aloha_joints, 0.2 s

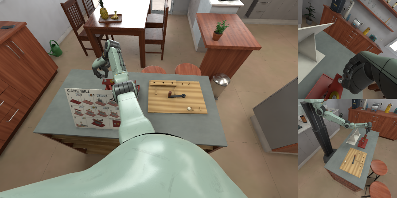R joints -29 58 41 33 -82 -64, 672 466 197, 0 0 -100, -7 100 0, 21, tips 19 37 148, 31 76 150, 8 77 149, -13 52 67. Torso joints 740. Base. Head 11 56. Camera 100 15 848, 55 11 -83, 19 -98 0
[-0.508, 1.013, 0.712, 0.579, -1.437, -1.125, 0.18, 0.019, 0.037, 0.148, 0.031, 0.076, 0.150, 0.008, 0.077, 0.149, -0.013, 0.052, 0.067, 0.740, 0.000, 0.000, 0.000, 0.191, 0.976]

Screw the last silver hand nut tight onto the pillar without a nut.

[-0.512, 1.012, 0.689, 0.579, -1.415, -1.134, 0.05, 0.024, 0.073, 0.133, 0.028, 0.056, 0.143, 0.007, 0.060, 0.142, -0.013, 0.052, 0.067, 0.740, 0.000, 0.000, 0.000, 0.190, 0.975]
